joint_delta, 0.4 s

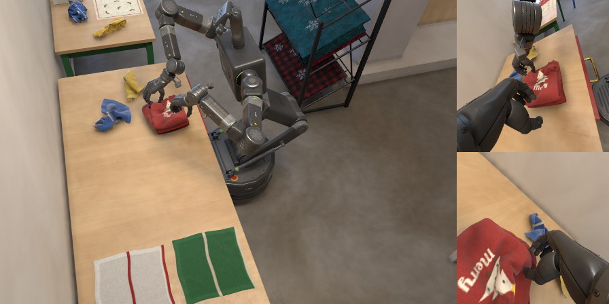R joints 128 12 -116 112 63 -67 106, 498 24 873, 10 1 -99, 99 7 10, 35, tips 15 22 124, 21 72 125, 4 72 125, -13 72 122, -28 74 110. L joints 97 73 -64 127 106 -72 -4, 388 206 953, 0 0 -100, -49 87 0, 40, tips 15 -19 124, 21 -74 126, 4 -74 125, -13 -75 122, -28 -77 109. Torso joints 174. Base. Camera 690 1542 2383, -24 -57 -78, -95 31 6

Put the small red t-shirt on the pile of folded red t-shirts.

R458502501501457485513501t500500500i500500500m500500500r500500500l500500500 L499500500500500501500499t500500501i500501500m500500500r500500500l500500500 B500500500
